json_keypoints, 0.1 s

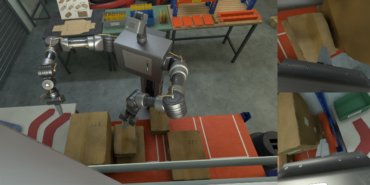R 637 -321 358, 47 41 -78, 41 -88 -22, 0. L 517 86 282, 44 -21 -87, -6 -98 20, 0. Base. Camera 797 405 1318, -46 -29 -84, -46 89 -6
{"right": {"points": [580.9, -370.1, 451.3, 633.1, -311.7, 359.8, 641.4, -329.4, 355.4]}, "left": {"points": [464.5, 110.9, 387.2, 516.7, 76.2, 284.4, 517.9, 95.7, 280.4]}, "base": [0.0, 0.0, 0.000]}

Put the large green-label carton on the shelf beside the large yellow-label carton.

{"right": {"points": [581.7, -369.3, 451.1, 633.9, -311.0, 359.6, 642.1, -328.7, 355.2]}, "left": {"points": [465.4, 111.9, 386.7, 517.5, 77.1, 283.8, 518.8, 96.7, 279.8]}, "base": [0.1, 0.0, 0.000]}
